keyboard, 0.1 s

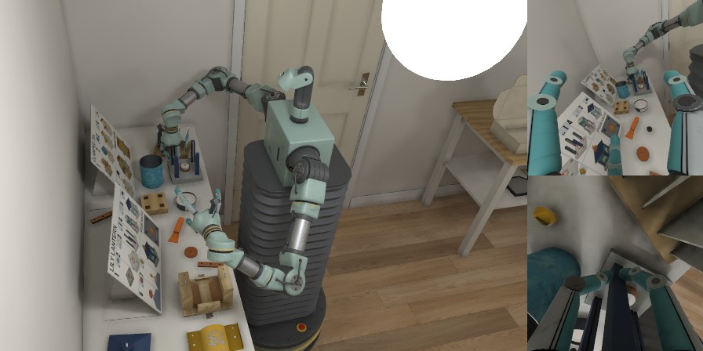R -303 1420 1751, -1 100 -1, 96 1 27, 13, tips 0 -11 146, 14 7 147, -15 8 147. L -130 1123 1152, -42 7 90, 88 -22 43, 142, tips 0 82 147, 71 -41 147, -71 -41 147. Base. Camera 1491, 6 65 76, 100 -9 0

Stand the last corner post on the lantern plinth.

R> a1 f4 s1 x13
